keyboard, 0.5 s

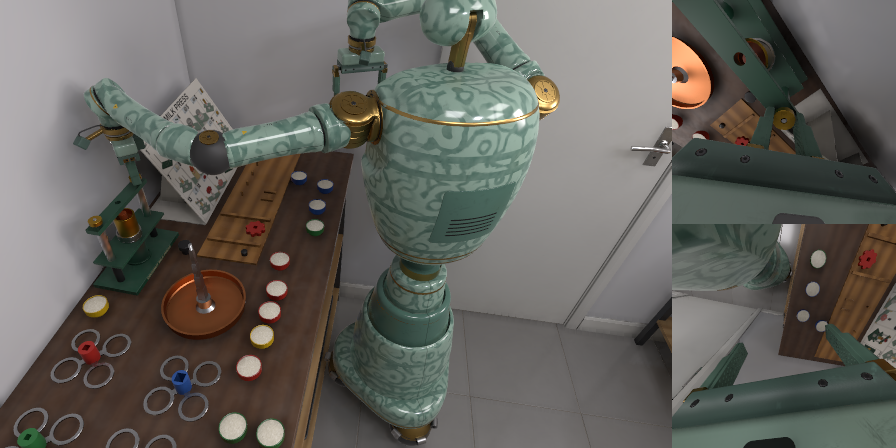R 81 518 1093, 2 100 0, -96 2 -27, 110. L -485 670 902, 2 100 0, -50 1 86, 27. Base. Camera 892, 3 67 74, 100 -4 0

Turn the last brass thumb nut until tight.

L> a1 q6 z15
